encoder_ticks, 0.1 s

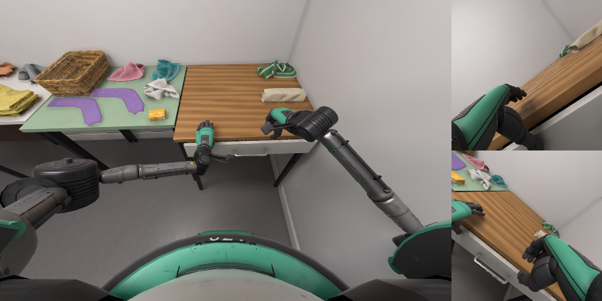R joints 15 41 -25 127 19 -72 35, 473 -165 935, 18 3 -98, 97 14 18, 26, tips 15 26 124, 21 67 125, 4 68 125, -12 68 121, -28 70 109. L joints 52 28 -95 83 -35 -63 114, 570 71 795, 64 0 -77, -77 -1 -64, 96, tips 15 10 124, 21 -104 125, 4 -104 125, -12 -105 122, -28 -102 104. Torso joints 304. Base. Head 0 52. Camera 102 0 1349, 57 0 -82, 0 -100 0
2217,2509,1768,3489,2262,1227,2445,26,15,26,124,21,67,125,4,68,125,-12,68,121,-28,70,109,2637,2372,963,2996,1647,1329,3343,96,15,10,124,21,-104,125,4,-104,125,-12,-105,122,-28,-102,104,304,0,0,2048,2048,2634

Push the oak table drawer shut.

2218,2509,1768,3487,2262,1228,2444,26,15,26,124,21,67,126,4,68,126,-12,68,121,-27,70,110,2637,2376,967,3010,1641,1317,3343,79,21,-10,127,21,-104,125,4,-104,125,-12,-105,122,-28,-103,103,304,0,0,2048,2048,2634
